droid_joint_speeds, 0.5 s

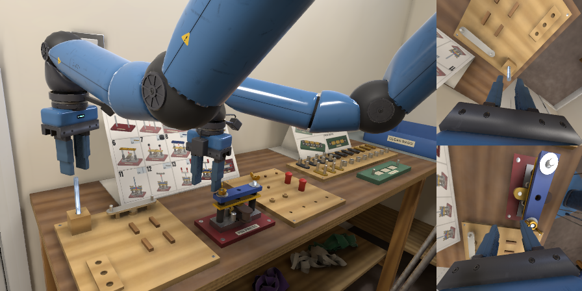R joints -33 26 71 0 -97 -76, 506 68 916, 0 0 -100, -94 -33 0, 46. L joints 12 33 68 0 -101 18, 616 327 965, 0 0 -100, -50 87 0, 28. Torso joints 782. Base. Camera 2 450 1204, 74 -60 -30, -61 -79 7

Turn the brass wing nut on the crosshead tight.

[-0.03, -0.20, 0.30, 0.00, -0.10, -0.29, 0.52, 0.01, 0.00, 0.00, 0.00, 0.00, 0.00, 0.70, 0.000, 0.001, 0.000, 0.000]
